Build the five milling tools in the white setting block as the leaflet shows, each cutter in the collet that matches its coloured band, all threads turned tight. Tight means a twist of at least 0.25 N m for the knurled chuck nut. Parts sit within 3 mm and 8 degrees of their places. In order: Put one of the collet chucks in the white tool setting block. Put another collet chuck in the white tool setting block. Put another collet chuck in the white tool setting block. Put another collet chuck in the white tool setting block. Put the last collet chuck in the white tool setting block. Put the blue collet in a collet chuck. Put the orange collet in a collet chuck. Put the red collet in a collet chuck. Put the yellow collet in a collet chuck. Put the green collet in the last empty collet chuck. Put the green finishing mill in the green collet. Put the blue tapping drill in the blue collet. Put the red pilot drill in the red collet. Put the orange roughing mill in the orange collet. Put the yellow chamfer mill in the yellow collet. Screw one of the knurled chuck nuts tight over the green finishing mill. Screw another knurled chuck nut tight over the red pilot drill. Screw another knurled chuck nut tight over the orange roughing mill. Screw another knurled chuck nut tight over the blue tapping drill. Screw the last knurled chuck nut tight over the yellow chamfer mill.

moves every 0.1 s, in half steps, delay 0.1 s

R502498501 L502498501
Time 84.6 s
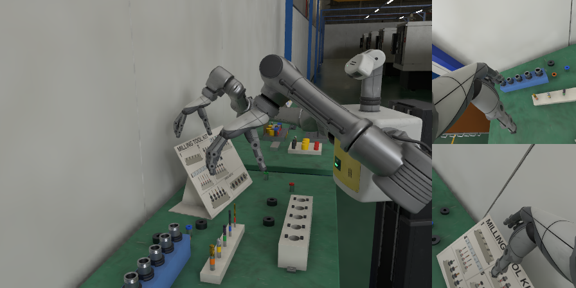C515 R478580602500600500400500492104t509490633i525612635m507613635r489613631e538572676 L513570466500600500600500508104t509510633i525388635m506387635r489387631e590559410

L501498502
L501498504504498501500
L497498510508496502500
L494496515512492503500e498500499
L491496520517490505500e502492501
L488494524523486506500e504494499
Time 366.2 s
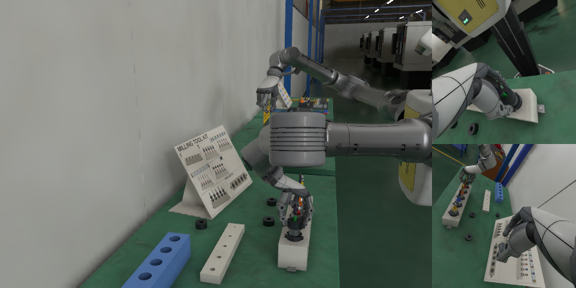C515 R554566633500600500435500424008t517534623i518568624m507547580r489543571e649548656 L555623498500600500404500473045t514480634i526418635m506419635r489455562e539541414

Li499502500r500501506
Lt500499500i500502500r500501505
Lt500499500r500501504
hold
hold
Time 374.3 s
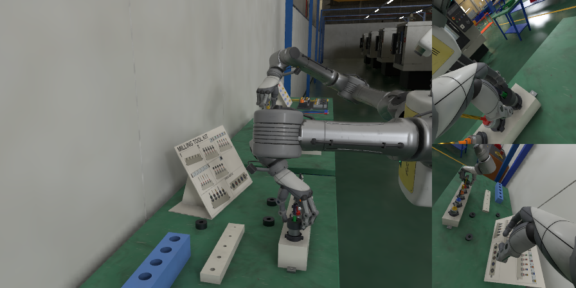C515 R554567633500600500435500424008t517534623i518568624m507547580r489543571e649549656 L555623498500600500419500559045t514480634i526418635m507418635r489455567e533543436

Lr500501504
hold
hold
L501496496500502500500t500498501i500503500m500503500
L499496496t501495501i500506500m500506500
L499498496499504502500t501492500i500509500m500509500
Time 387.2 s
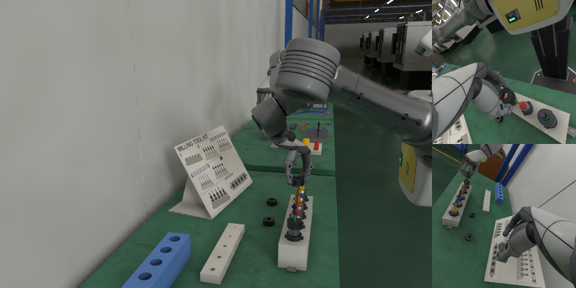C515 R554567633500600500435500424008t517534623i518568624m507547580r489543571e648549656 L560599516500600500418500442034t515474634i526424636m507423635r489453560e543513425

L502518499t501480495
L503504497t501480495
Lt501480495i498511497
L503498497t501480495
Lt501480495
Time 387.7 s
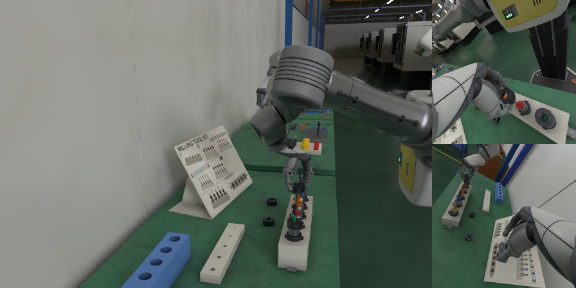C515 R554567633500600500435500424008t517534623i518568624m507547580r489543571e649548656 L560603516500600500418500442034t515474634i526424635m507423635r489453560e542514426

Lt501480495
Lt501480495
Lt501480495
L503506495t501480495
L502518492t501480495
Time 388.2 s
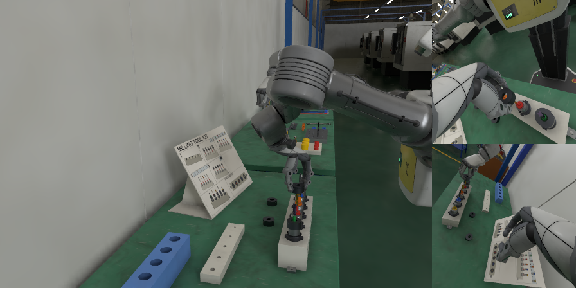C515 R554567633500600500435500424008t517534623i518568624m507547580r489543571e649548656 L560603516500600500418500442034t515474634i526424635m507424635r489453560e542515426

L502530492500496500500t501480495
L502540494502494501500t501480495e494512509
L501544496502492501500t501480495e493512513
L501544496499490502500t501480495e491516512
L503542497499490502500t501480495e491518510
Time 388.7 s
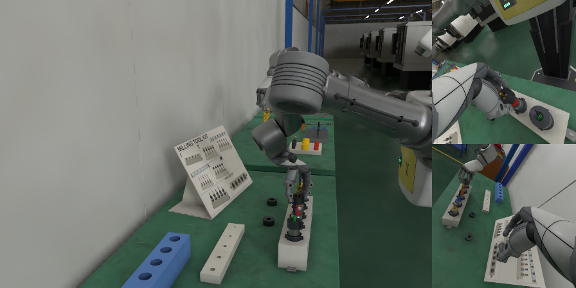C515 R554567633500600500435500424008t517534623i518568624m507547580r489543571e649549656 L560614515500600500422500438034t515474634i526424635m507424635r489453560e541518428

L503538497500492500500t501480495e491518510
L501530496t501480495e491516510
L501522496502498501500t501480495
L502514499t501480495
Lt501480495
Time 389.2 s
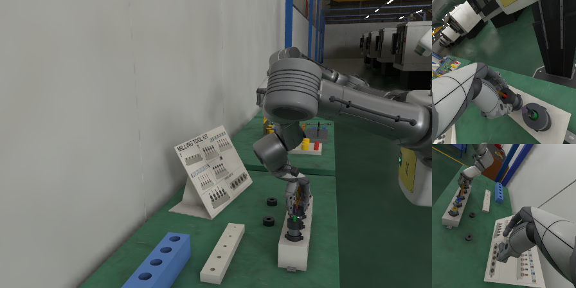C515 R554567633500600500435500424008t517534623i518568624m507547580r489543571e649548656 L560622515500600500424500435034t515474634i526424635m507424635r489453560e539521429

Lt501480495
Lt501480495
Lt501480495
L502500499500524500500t500483496i499509498m500508498
L502500499500568500500t500485496i499508498m500507498e478554529
L501498498500600500500t500486497i499507498m500506498e474558561
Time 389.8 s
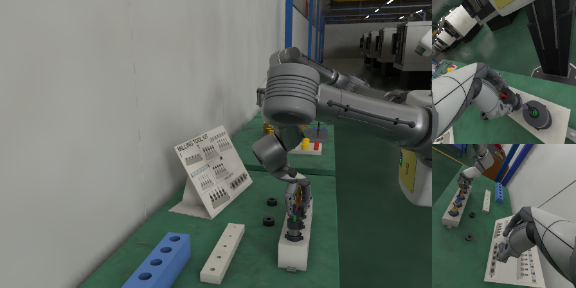C515 R554566633500600500435500424008t517534623i518568624m507547580r489543571e649549656 L560622515500600500412500453035t514475634i526424635m507424635r489453560e537526432

L502500499498612499500t500487497
L502498499498614499500t500487497e484534595
L503498497500614500500t500485497
L501498496499614502500t500483496i499508498m500507498e499512593
L501498496499614502500t500482496e505504592
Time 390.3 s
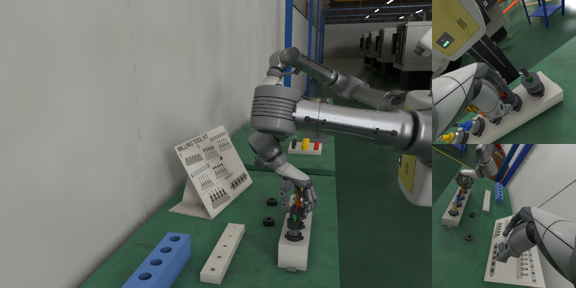C515 R554567633500600500435500424008t517534623i518568624m507547580r489543571e649549656 L560622515500600501414500550035t514475634i525424635m506424635r489453560e534534453

L501498496498614501500t500491498i500504499m500504499
L501498496498612501500t500501500i500499500m501500500e509500568
L501500496498578501500m500499500
L502504499499520502500i500499500
L502506499500464500500t500500499i500499500m500499500
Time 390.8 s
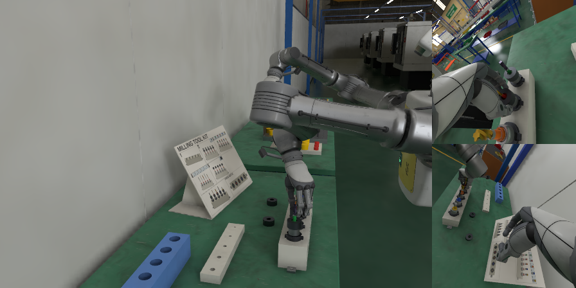C515 R554567633500600500435500424008t517534623i518568624m507547580r489543571e648549656 L560623515500600500470500595038t514477634i526423635m507422635r489453560e535534467

L502502499500422500500t500501500i500498500m500499500e493508469
L501500498500400500500i500498500m500498500
L501498496502394501500e493500432
L501498496502394501500t500501500r500502503
L503496497500394500500r500503507e500492421
